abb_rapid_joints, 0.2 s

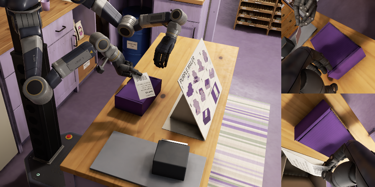R joints 46 55 -75 111 53 -74 -125, 522 -81 1087, 90 28 -34, -42 38 -82, 0, tips 15 39 124, 23 49 125, 6 51 124, -10 43 56, -22 41 51. L joints 13 60 -22 52 58 -111 -85, 558 138 1041, -1 2 -100, 24 97 2, 30, tips 15 -24 124, 21 -69 125, 4 -69 125, -13 -70 122, -27 -72 109. Torso joints 686. Base. Camera 897 -1153 1810, -26 77 -59, 94 35 4
T_ROB_R: MoveAbsJ [46.0,54.5,-75.3,111.2,52.8,-73.7,-125.3], vmax, fine, tool0;
T_ROB_R: g_MoveTo 0.0;
T_ROB_R: Set_thumb [14.5,39.3,124.1];
T_ROB_R: Set_index [23.1,48.8,125.1];
T_ROB_R: Set_middle [5.9,51.0,124.3];
T_ROB_R: Set_ring [-10.2,42.8,56.2];
T_ROB_R: Set_little [-21.8,41.3,50.7];
T_ROB_L: MoveAbsJ [12.7,59.7,-21.9,51.9,58.0,-110.5,-85.3], vmax, fine, tool0;
T_ROB_L: g_MoveTo 29.7;
T_ROB_L: Set_thumb [15.3,-24.4,124.3];
T_ROB_L: Set_index [21.1,-68.9,124.9];
T_ROB_L: Set_middle [4.1,-69.4,125.5];
T_ROB_L: Set_ring [-12.7,-70.0,121.8];
T_ROB_L: Set_little [-27.4,-71.9,109.2];
Set_torso [685.6];
Set_base [0.0,0.0,0.0];

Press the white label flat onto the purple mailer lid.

T_ROB_R: MoveAbsJ [46.5,54.5,-77.1,112.8,61.5,-72.7,-137.2], vmax, fine, tool0;
T_ROB_R: Set_thumb [15.9,54.4,118.2];
T_ROB_R: Set_index [21.9,45.3,122.6];
T_ROB_R: Set_middle [5.5,45.1,121.4];
T_ROB_R: Set_ring [-10.5,42.3,56.0];
T_ROB_R: Set_little [-21.1,40.5,51.1];
T_ROB_L: MoveAbsJ [9.3,62.6,-23.2,46.9,57.6,-110.0,-87.5], vmax, fine, tool0;
T_ROB_L: g_MoveTo 29.8;
T_ROB_L: Set_thumb [15.3,-25.0,124.2];
T_ROB_L: Set_index [21.0,-68.9,124.9];
T_ROB_L: Set_middle [4.1,-68.8,124.9];
T_ROB_L: Set_ring [-12.7,-69.9,121.9];
T_ROB_L: Set_little [-27.4,-71.6,109.2];
Set_base [-0.2,0.0,0.0];
